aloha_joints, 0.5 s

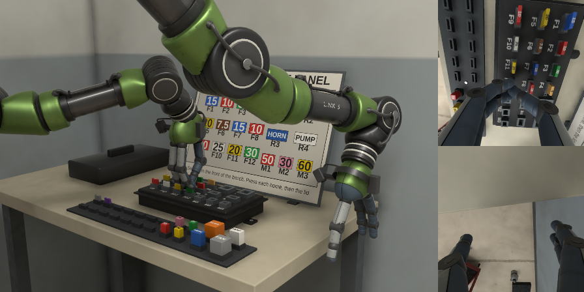R joints 18 38 40 -12 -116 -19, 569 -399 5, 0 0 -100, 100 0 0, 126, tips 0 -75 146, 12 74 147, -12 74 147. L joints -40 9 95 -26 -74 -138, 493 -57 74, 0 0 -100, 100 3 0, 0, tips 0 3 144, 12 -3 146, -12 -4 145. Torso joints 752. Base. Camera -225 -773 376, 73 64 -22, 66 -75 -1
[-0.690, 0.166, 1.656, -0.462, -1.288, -2.412, 0.00, 0.000, 0.003, 0.144, 0.012, -0.003, 0.146, -0.012, -0.004, 0.145, 0.309, 0.659, 0.693, -0.218, -2.018, -0.335, 1.00, 0.000, -0.075, 0.146, 0.012, 0.074, 0.147, -0.012, 0.074, 0.147, 0.752, 0.000, 0.000, 0.000]

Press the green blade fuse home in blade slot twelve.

[-0.692, 0.169, 1.681, -0.459, -1.313, -2.425, 0.05, 0.000, 0.014, 0.145, 0.012, -0.013, 0.146, -0.012, -0.013, 0.147, 0.309, 0.658, 0.694, -0.218, -2.017, -0.335, 1.00, 0.000, -0.075, 0.146, 0.012, 0.074, 0.147, -0.012, 0.074, 0.147, 0.753, 0.000, 0.000, 0.000]
